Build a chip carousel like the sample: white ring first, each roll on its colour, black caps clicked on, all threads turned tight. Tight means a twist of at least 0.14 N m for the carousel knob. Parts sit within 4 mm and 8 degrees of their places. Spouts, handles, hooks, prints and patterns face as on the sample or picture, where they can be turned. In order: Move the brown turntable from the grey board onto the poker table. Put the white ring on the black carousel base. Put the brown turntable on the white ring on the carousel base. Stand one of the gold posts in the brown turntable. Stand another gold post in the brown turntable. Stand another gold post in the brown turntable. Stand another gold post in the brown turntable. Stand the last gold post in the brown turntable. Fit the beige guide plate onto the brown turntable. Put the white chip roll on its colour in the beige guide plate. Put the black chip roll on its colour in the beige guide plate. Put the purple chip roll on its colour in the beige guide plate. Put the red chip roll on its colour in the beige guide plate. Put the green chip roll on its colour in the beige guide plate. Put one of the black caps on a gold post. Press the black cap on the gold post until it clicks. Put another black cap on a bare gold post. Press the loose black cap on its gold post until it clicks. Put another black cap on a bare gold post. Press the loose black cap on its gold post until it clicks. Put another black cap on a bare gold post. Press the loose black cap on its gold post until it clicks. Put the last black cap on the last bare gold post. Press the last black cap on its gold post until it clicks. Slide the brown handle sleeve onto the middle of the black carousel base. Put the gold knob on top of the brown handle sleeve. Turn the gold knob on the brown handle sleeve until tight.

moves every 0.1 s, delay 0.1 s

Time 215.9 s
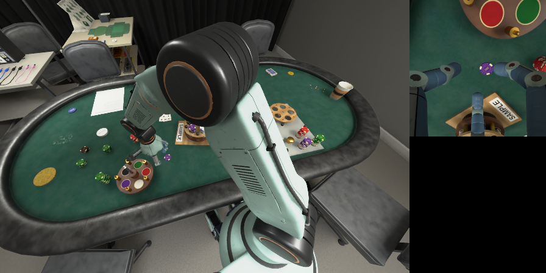C556 R450648324498600500470499595052t500466646i530517647m471517646e506525292

R551501521500505499500
R551501521500505499500
R550501522500505499500
R551501522500505499500
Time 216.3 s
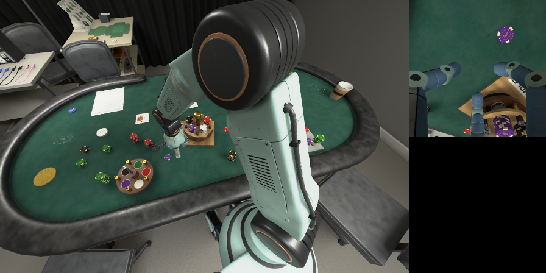C556 R472648333498600500477500597052t500466646i530517647m471517646e516521294

R550501521500505499500
R550501521500505499500
R551501522500505499500
R551502522500506500500
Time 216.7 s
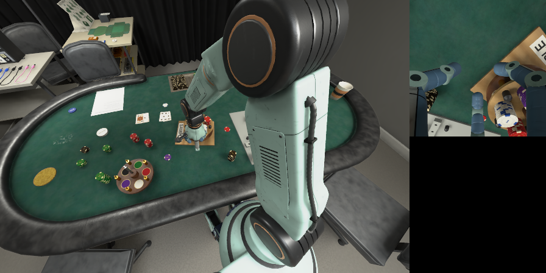C556 R492649341498600499484500599052t500466646i530517647m471517646e522519296

R551502522501506499500
R552501522501505499500
R551501521500505499500
R550501521500505499500
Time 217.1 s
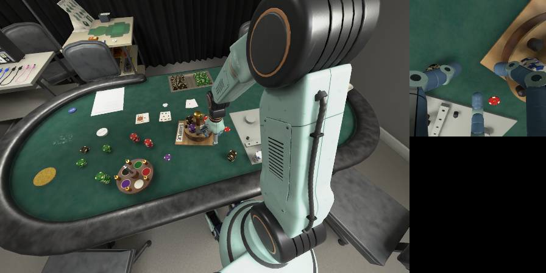C556 R517649352498600500493500600052t500466646i530517647m471517646e532520300

R551502522500505499500
R551502522500505499500
R551501521500505499500
R551501522501506499500
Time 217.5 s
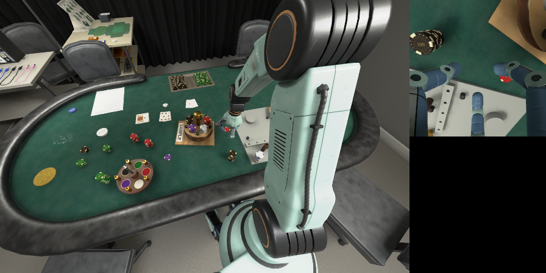C556 R539650361498600499500501600052t500466646i530517647m471517646e541522306

R551502522501505499500
R552502522500505499500
R551501521500505499500
R551501521500506499500
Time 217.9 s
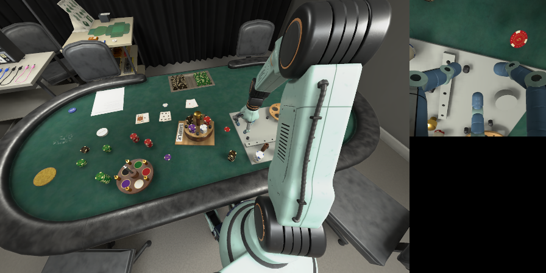C556 R561651370499600500508500600052t500466646i530517647m471517646e550527312

R551501521500505499500
R551502522500505499500
R551502522501505499500
R551502521501505499500
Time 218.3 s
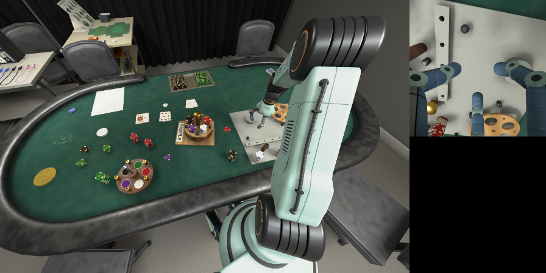C556 R583651379499600499516501599052t500466646i529517647m471517646e561534319

R551501521500505499500
R551501521500506499500
R550502521501506499500
R550503521501505499500
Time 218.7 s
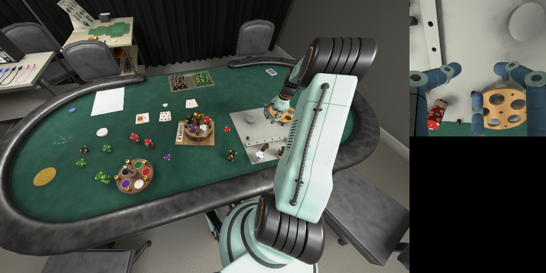C556 R605651388499600499524501597052t500466646i529517647m471517646e573545324

R548504520500505499500
R541508517
R532511514501502500500
R520513508
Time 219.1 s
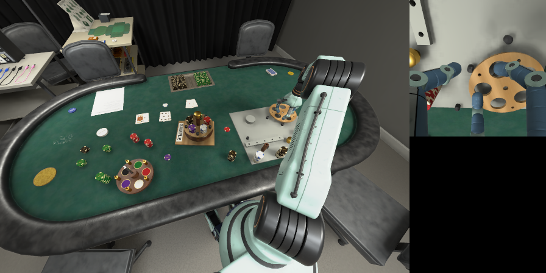C556 R625654396500600499530501595052t500466646i529517647m471517646e584560329

R509513504
R503508502
R501502501
hold
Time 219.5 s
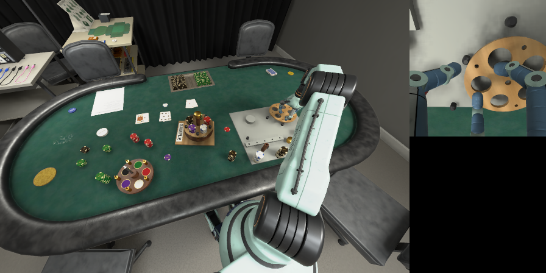C556 R629658398500600500530500595052t500466646i529517647m471517646e586564330

hold
R500508500
R500516501
R500520501
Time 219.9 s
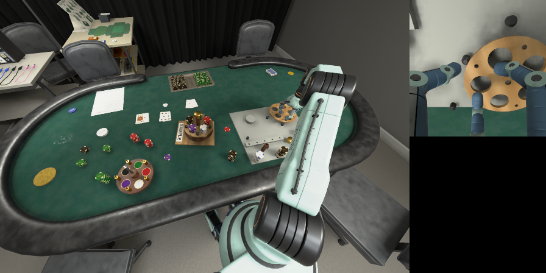C556 R629661398500600500530500595052t500466646i529517647m471517646e587566331

R500518501
R500515500
R500511500
R500506500
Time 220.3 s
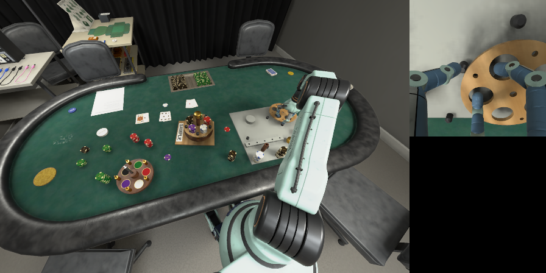C556 R629667398500600500530500595052t500466646i529517647m471517646e587569332

hold
hold
hold
Rt500511500i490494500m510495500
hold
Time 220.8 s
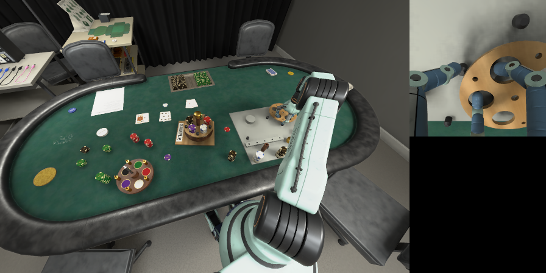C556 R629669398500600500530500595052t500466646i529517647m471517646e587570332

Rt500503500i498499500m501499500
Rt500508497i489494495m511494496
Rt500519491i475486486m524486487
Rt500530484i464479475m535479475
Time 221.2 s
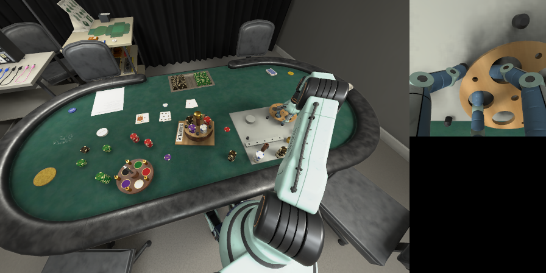C556 R629669398500600500530500595033t500475646i521512646m479513646e587570332

R500497500t500530483i465479474m535479474
R500491500
R500484500
R500479500
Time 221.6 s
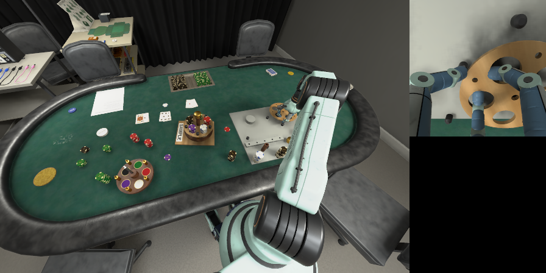C556 R629666398500600500530500595032t500476645i520512645m480513645e587569332

R500478500
R500482500
R500488500
hold
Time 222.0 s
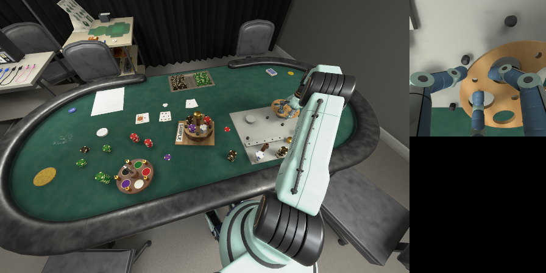C556 R629658398500600500530500595032t500476645i520512645m480513645e586564330

R500499500
hold
hold
R494491497500498500500m534478473
R485482493500495500500
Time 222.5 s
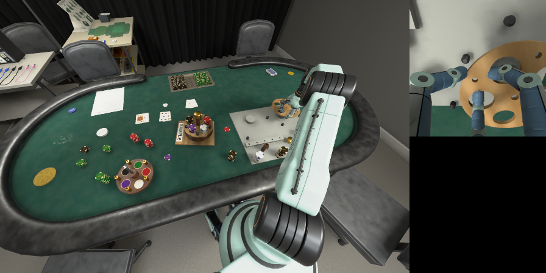C556 R629657398500600500530500595032t500476645i520512645m480513645e585562330

R471477486501492499500
R460481481500491500500
R453483478500490500500
R452486477500489500500
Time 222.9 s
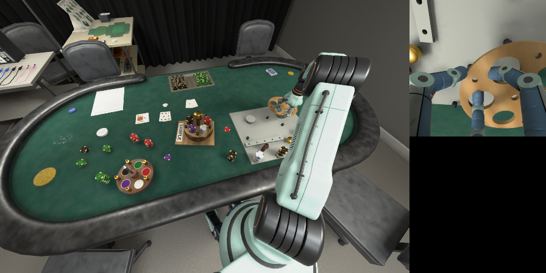C556 R615649391500600500519500598032t500476645i520512645m480513645e575545324

R451487476500489501500
R451488476499489501500
R450487475499489501500
R451487476500489501500
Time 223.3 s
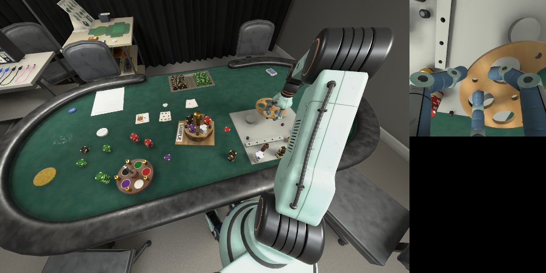C556 R593643381500600500502500600032t500476645i520512645m480513645e562531315

R451487476500489500500
R451488476500489500500
R451488476500490501500
R451487477499490501500
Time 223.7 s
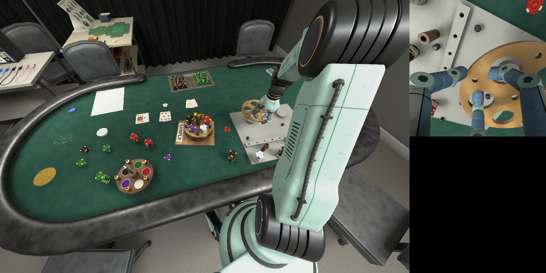C556 R572638370500600501486499599032t500476645i520512645m480513645e550521304

R451487476499489501500
R452488476500489501500t500529484i467478474m534477473
R452488477500489501500
R451487477500489501500
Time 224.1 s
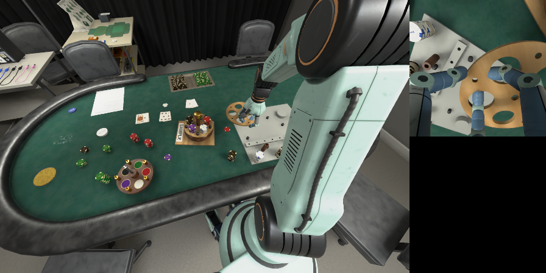C556 R551633360500600501470499595031t500476645i520512645m480512645e542514292

R450487476500489501500
R450488476500490501500
R450488476499489501500
R451488476499489500500
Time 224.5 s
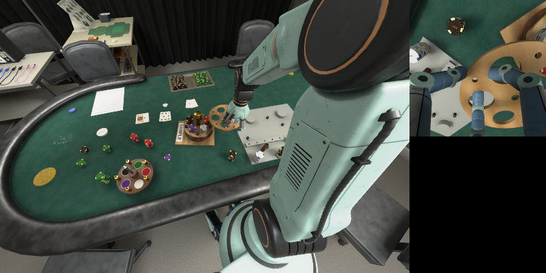C556 R529628350499600501455499589031t500476645i520512645m480512645e538510282

R451487477500489501500
R450487476500489501500
R451488476500490501500
R449488476500489501500
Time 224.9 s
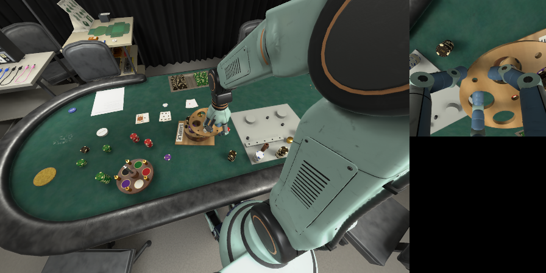C556 R508622339500600501441499581032t500476645i520512645m480512645e536508275

R450488477500489501500
R450487476500489501500
R450487476500489501500
R451488476499489501500
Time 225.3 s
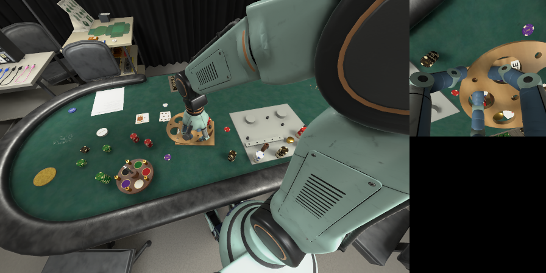C556 R486617329499600502428498570032t500476645i520512645m480512645e534508273

R451489477499490501500i467478475m533476473
R450488477500490501500
R449488476500489501500
R450488476500489501500
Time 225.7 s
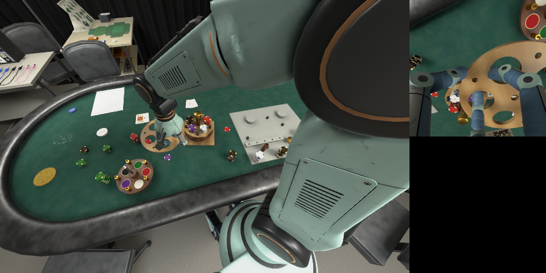C556 R465612318499600502418498557031t500476645i520512645m480512645e528510275

R451488477500489501500
R451489476500489501500
R453492477500490501500
R454496477500491501500
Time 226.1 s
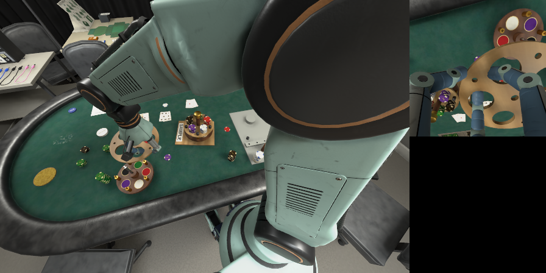C556 R444607308499600502410498543031t500475645i520512645m480512645e517513276

R462505482500493501500
R472514486499496501500
R484524493
R494531497
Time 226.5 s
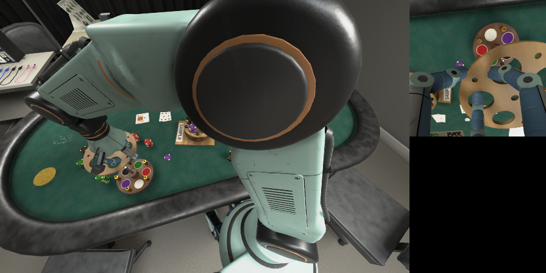C556 R429610301498600501406498535031t500475645i520512645m480512645e506518277

R499534499
R500533500
R501534500
R500531500
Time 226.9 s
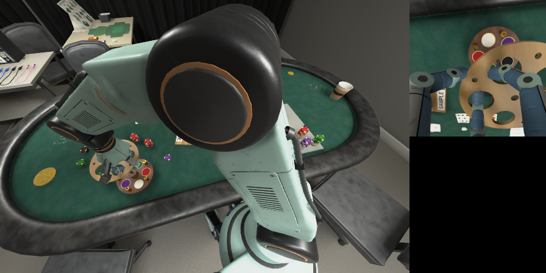C556 R428625301498600501407498535031t500475645i520512645m479512645e501522279

R500525500
R501517500
R501509500
hold
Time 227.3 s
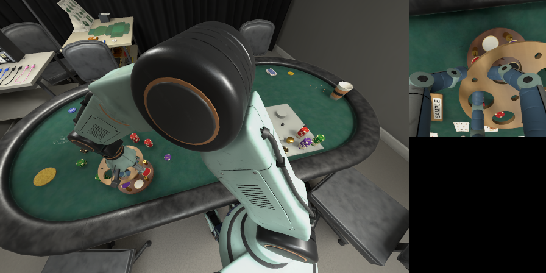C556 R428634301498600501406498535031t500475645i520512645m479512645e498524280

hold
hold
R500506500500499500500
R500512500500498500500
